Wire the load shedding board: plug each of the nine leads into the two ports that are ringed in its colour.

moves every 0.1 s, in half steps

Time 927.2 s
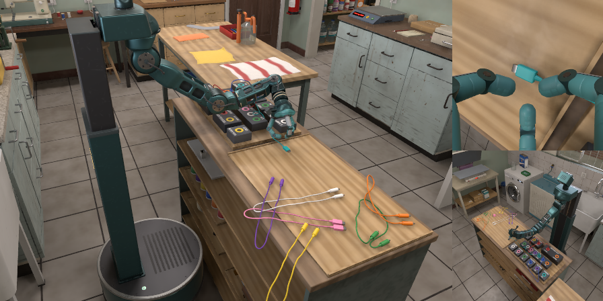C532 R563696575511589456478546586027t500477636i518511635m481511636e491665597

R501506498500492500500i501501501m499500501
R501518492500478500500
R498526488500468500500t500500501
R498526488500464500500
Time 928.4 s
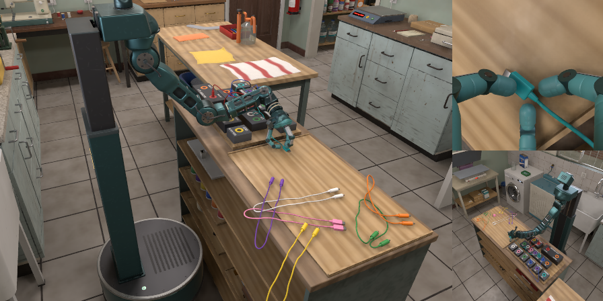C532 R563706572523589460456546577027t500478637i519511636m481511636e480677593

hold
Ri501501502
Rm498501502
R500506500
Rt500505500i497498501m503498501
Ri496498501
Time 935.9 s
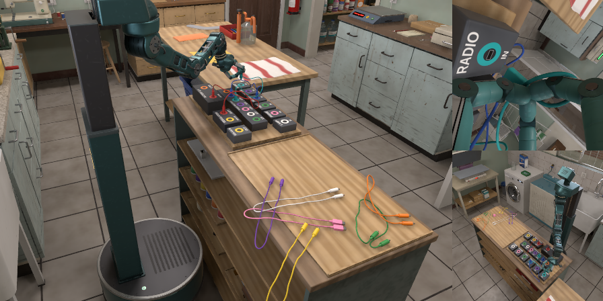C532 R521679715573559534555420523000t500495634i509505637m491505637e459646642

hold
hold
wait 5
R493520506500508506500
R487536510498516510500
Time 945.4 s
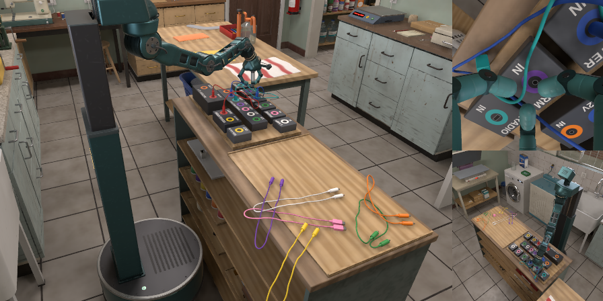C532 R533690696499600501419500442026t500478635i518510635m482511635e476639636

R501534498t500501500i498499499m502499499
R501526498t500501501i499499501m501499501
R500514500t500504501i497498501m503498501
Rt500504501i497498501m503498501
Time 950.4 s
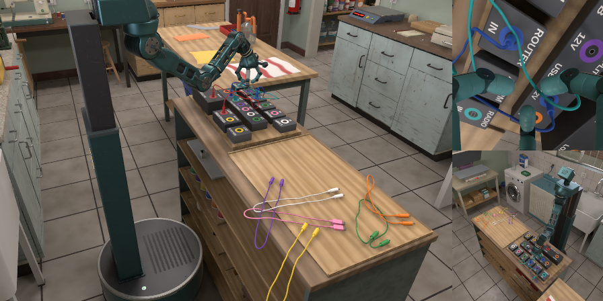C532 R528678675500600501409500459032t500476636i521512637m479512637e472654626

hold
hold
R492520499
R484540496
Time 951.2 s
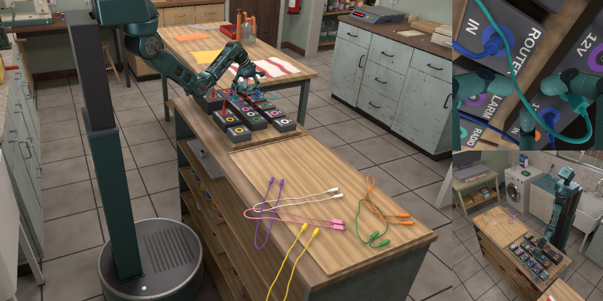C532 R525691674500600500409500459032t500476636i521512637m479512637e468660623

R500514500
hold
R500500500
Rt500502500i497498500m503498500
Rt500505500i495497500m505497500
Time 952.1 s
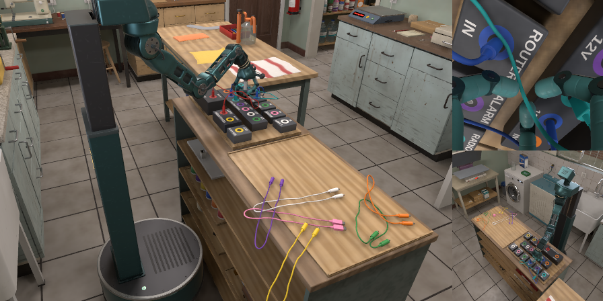C532 R526692674500600500409500459019t500481637i515508636m485509637e468660622

Rt500504500i496498500m504497500
Rt500504500i495497500m505497500
Rt500504500m505497500
Rt500505500i495497500m505497500
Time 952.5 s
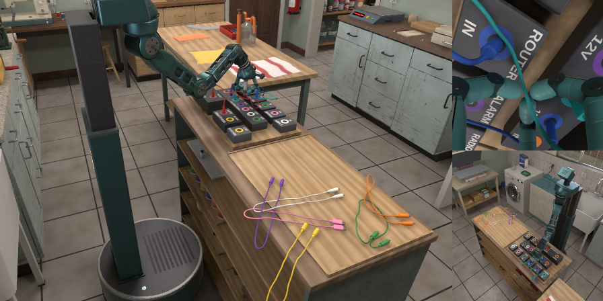C532 R526692674500600500409500459008t500485637i510506637m490506637e468660622

Rt500505500i495497500m505497500
Rt500505500i495497500m505497500
Rt500506499i495497499m505497499
Rt500507498i499499498m502499498
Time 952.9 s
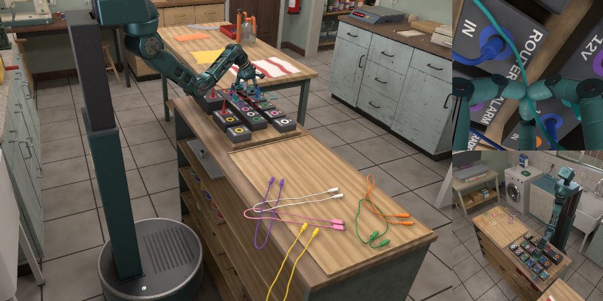C532 R526692674500600500409500459002t500489639i508504639m493504638e468660622

Rt500503498i497498498m503498498
Rt500505496i494496495m506497496
Rt500506495i491495494m508495495
Rt500508494i489494492m509495493
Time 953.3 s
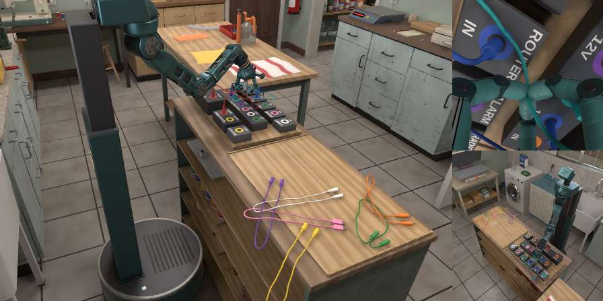C532 R526692674500600500409500459001t500490639i508505638m494503637e468660622

hold
R500490500
R500478500
R502462501
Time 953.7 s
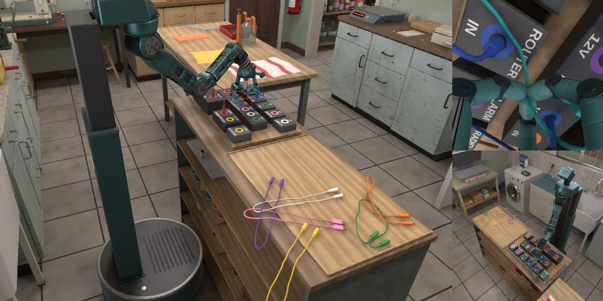C532 R526690674500600500409500459000t500491638i508505638m495503637e468660623

R502448501
R505434504
R506424507
R507420509
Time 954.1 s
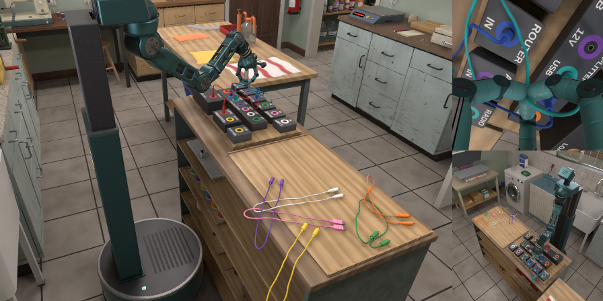C532 R526679675500600500409500459000t500491638i508505638m495503637e472654627

R507420509
R507420509
R511420511
R512438509i488493490m509495493
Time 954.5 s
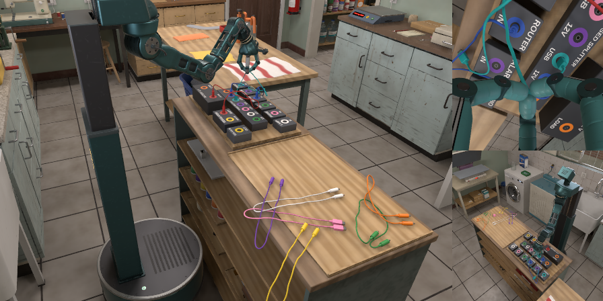C532 R527661677500600500409499459000t500493637i510506642m495503637e476644632

R509470506i486492488
hold
hold
hold
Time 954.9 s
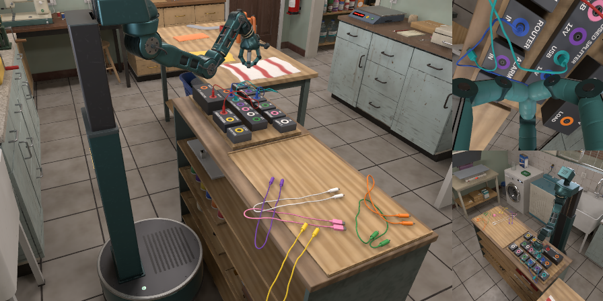C532 R529657677500600500409500459000t500493637i507504639m495503637e477641633

hold
hold
hold
R521504474t500503497i492495493m506497495
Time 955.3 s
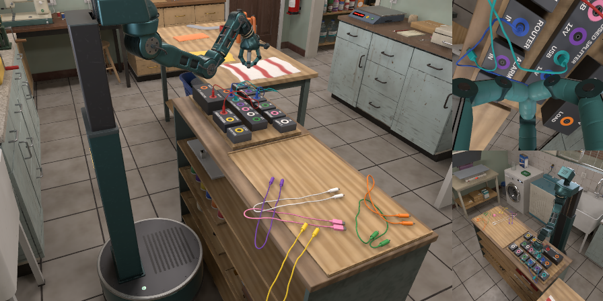C532 R529657677500600500409500458000t500493637i507504639m495503637e477642633

R541506450t500495499i500500496m497502498
R552506439t500487501i510506498m488507500
R552506439t500484501i513508498m485509500
R550508440t500489500i512507500
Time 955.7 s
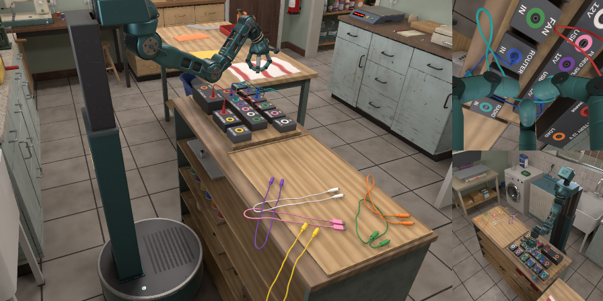C532 R540659664500600500409500459022t500479637i516509636m484509636e483643625

R545508447m493504500
R528504468
hold
Rt500501500i499500500m501500500
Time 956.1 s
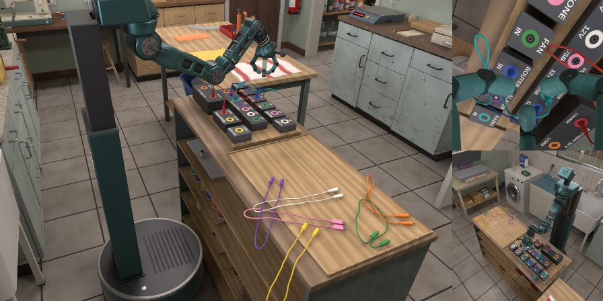C532 R545660658500600500409500459030t500477636i520512636m480512636e487643621

hold
R500500500
hold
hold
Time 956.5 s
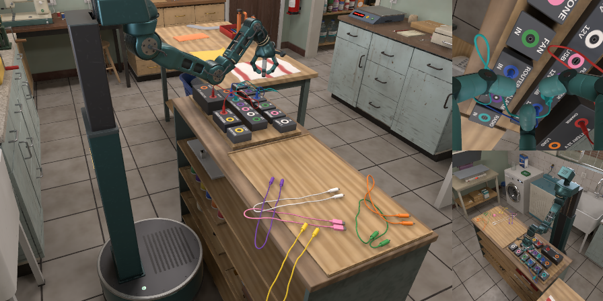C532 R545660658500600500409500459028t500478636i519511636m480511636e487643621

R501500498
hold
R500500500
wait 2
R497496533500510500500t500501500i499499500m501499500
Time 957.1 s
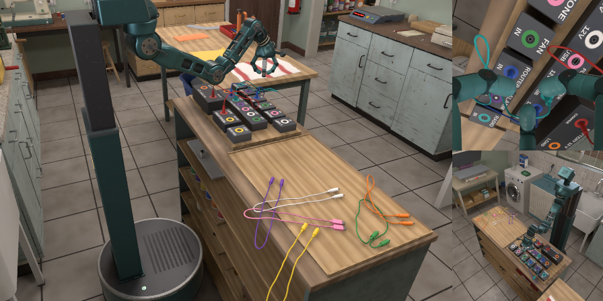C532 R545660658500600500409500459028t500478636i519511636m481511636e487643621

R494494564500520500500t500503499i496498498m504498498
R492492579500524500500t500501500i499499500m501500500
R492492581500524500500
R493492577501522498500
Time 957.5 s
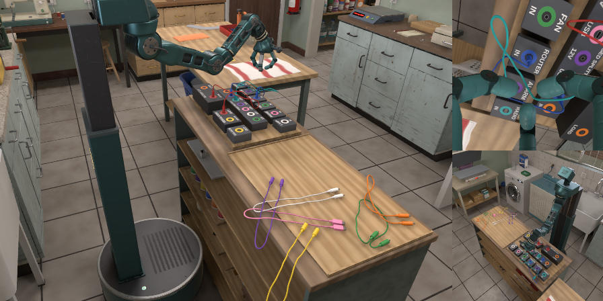C532 R544658673499600500403499474024t500479636i517510636m482510636e485634631

R495492573501522498500i501501501
R495492571500522500500
R495494567500520500500
R495496545501514498500
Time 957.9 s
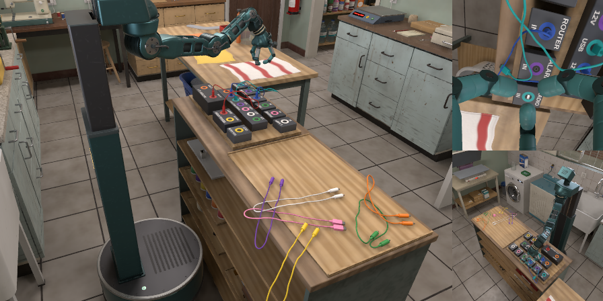C532 R543657689499600500400499490025t500479636i518510636m482511636e483617640

R497500518
hold
R501500498
hold
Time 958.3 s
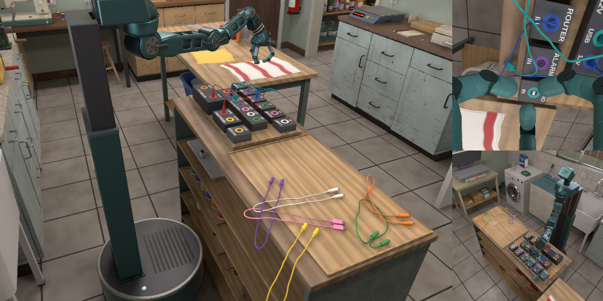C532 R542657691500600500400500493026t500479636i518511636m482511636e482614642

R500506500
R500518500e500516500
R500534500e500532500
R500548500e500544500
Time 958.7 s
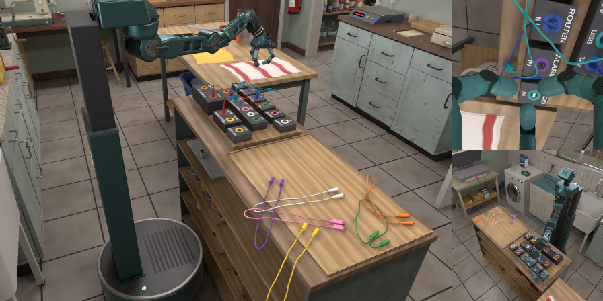C532 R542661691500600500400500493026t500479636i518511636m482511636e482618642

R500550500e500546500
R500542500e500542500
R500536500e500538500
R498536499e502538501
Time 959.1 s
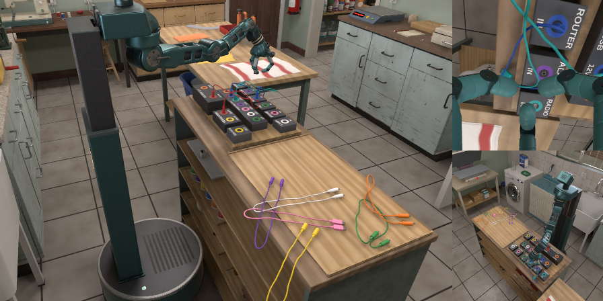C532 R542671691500600500400500493026t500479636i518511636m482511636e482627642

R500538500e500538500
R500540500e500540500
R500536500e500538500
R500532500e502534501
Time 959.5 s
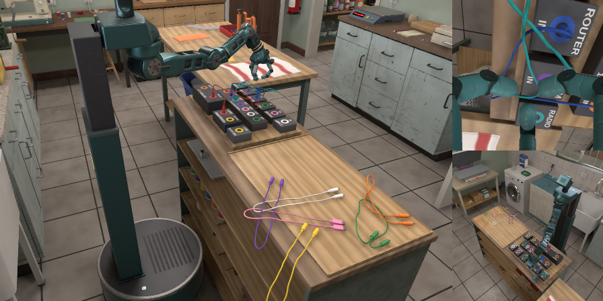C532 R542679691500600500400500493026t500479636i518511636m482511636e482636642

R500520500e502526501
hold
hold
hold
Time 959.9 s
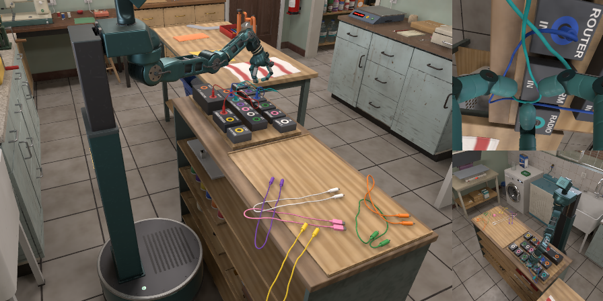C532 R542682691500600500400500493026t500479636i518511636m482511636e482639642

hold
hold
R500522500
R498542499499500502500
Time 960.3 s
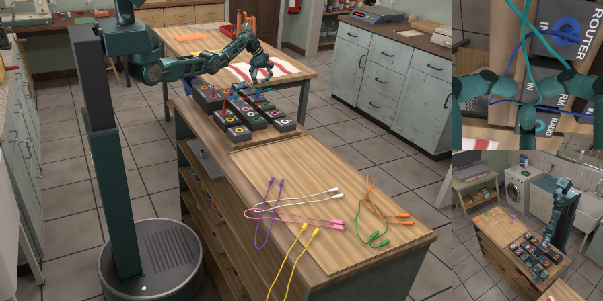C532 R542685691500600500400500493026t500479636i518511636m482511636e482640642

R498550499
R500546500
R502540501
R500534500
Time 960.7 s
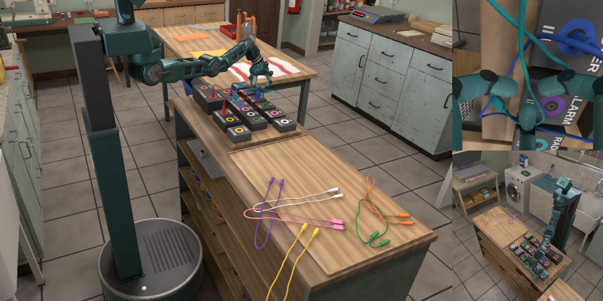C532 R542694691499600500400499493026t500479636i518511636m482511636e482643641

R500524500
R500516500
hold
hold
hold
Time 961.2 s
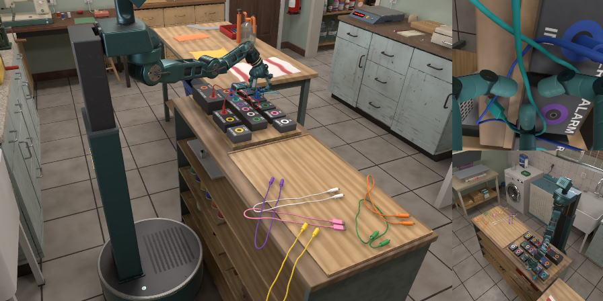C532 R542697691499600500400499493025t500479636i518510636m482511636e481644641

Rt500505500i496498500m504498500
hold
Ri496498500
Rt500504500i496498500m504498500
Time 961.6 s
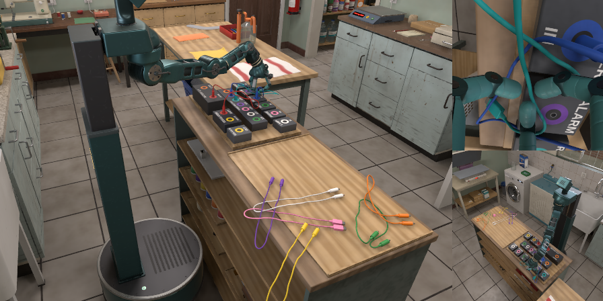C532 R542697691499600500400499493017t500484636i515508636m485509636e481645641

Rt500504500i496498500m504498500
Ri496498500
Rt500504500i496498500m504498500
Rt500504500i496498500m504498500
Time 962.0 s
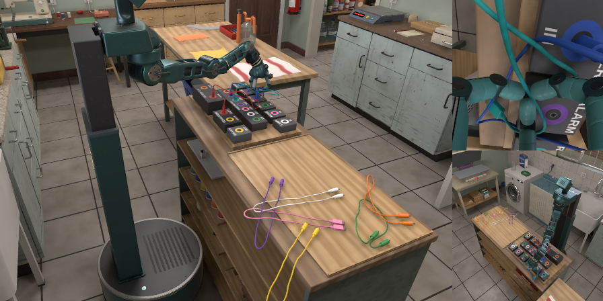C532 R542697691499600500400499493008t500488636i511506636m488507636e481645641

Rt500504500i496498500m504498500
Rt500504500i496498500m504498500
Rt500505500i495497500m505497500
Rt500503499
